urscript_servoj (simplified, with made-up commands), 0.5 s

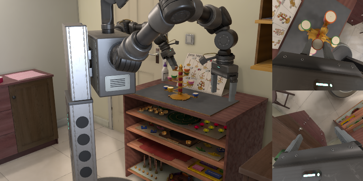R joints -12 127 11 118 -67 30 132, 382 -495 271, 0 0 -100, 0 100 0, 110. L joints 106 58 -98 116 -61 4 -78, 542 283 207, 34 -37 -86, -74 -67 0, 36. Torso joints 631. Base. Camera -263 -1435 619, 29 91 -29, 95 -30 -2
right: servoj([-0.2122, 2.2246, 0.1882, 2.0651, -1.1735, 0.5170, 2.3061])
right: rq_move(0)
left: servoj([1.8456, 1.0122, -1.7141, 2.0182, -1.0708, 0.0652, -1.3530])
left: rq_move(170)
set_torso([0.631])
set_base([0.000, 0.000, 0.0000])

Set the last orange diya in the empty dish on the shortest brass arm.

left: servoj([1.8430, 1.0133, -1.7145, 2.0174, -1.0687, 0.0638, -1.3552])
left: rq_move(145)
set_base([0.000, 0.000, -0.0005])
